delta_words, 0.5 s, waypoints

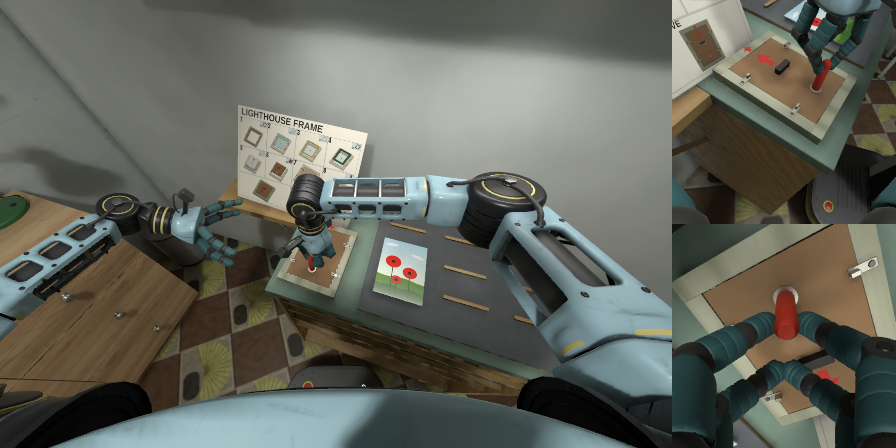R -51 526 286, 1 100 0, -70 0 72, 10, tips 18 -11 130, 19 15 130, -19 6 128, -19 -6 128. L -238 453 315, 89 44 13, 22 -16 -96, 112, tips 19 88 117, 19 -88 117, -19 -88 118, -19 87 118. Base. Camera 604, 0 80 60, 100 0 0

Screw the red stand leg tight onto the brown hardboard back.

R right 2 near 21 cw 73 close 10t500512495i500481491m500489494r500511494 L right 0 tipaway 0t500500500i500500500m500499499r500501499 B500500500
